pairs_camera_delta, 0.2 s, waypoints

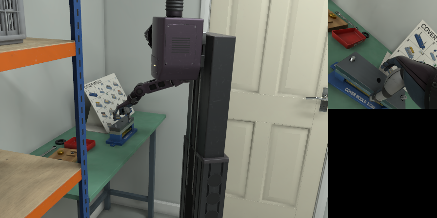R -227 60 1688, -5 97 24, -96 -12 26, 69, tips 12 -2 105, 20 80 105, 6 80 105, -9 34 55, -18 33 49. Base. Camera 663, 4 -95 -30

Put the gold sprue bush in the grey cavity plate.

position x=-9 y=-16 z=-16 rotation rx=+0.7 ry=+0.1 rz=-0.1 grip=-24 thumb thumb_x=+0 thumb_y=+11 thumb_z=+0 index index_x=+0 index_y=-13 index_z=+0 middle middle_x=+0 middle_y=-12 middle_z=+0 ring ring_x=+0 ring_y=-1 ring_z=+0 little little_x=+0 little_y=+0 little_z=+1 | base forward=+0 left=+0 turn_left=+0.0
